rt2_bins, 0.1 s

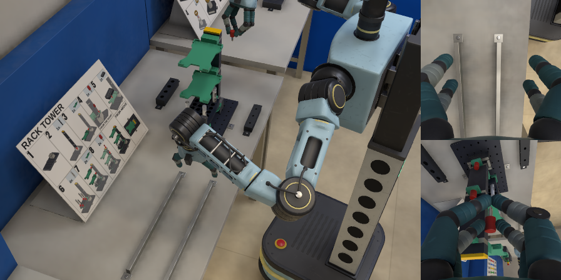R 468 -23 304, 1 41 -91, -100 4 1, 0, tips 19 -6 131, 19 7 130, -19 13 131, -19 -15 131. L 327 420 150, 7 -33 -94, -98 -20 0, 90, tips 18 53 131, 19 -53 131, -19 -53 131, -19 53 131. Base. Camera -171 1162 1117, 38 -61 -70, -85 -53 0

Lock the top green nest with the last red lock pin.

0 136 132 136 131 127 138 255 128 128 128 128 128 128 128 128 128 128 128 128 128 128 128 128 128 128 49 128 128 128 128 128 128 128 128 128 128 128 128 128 128 128
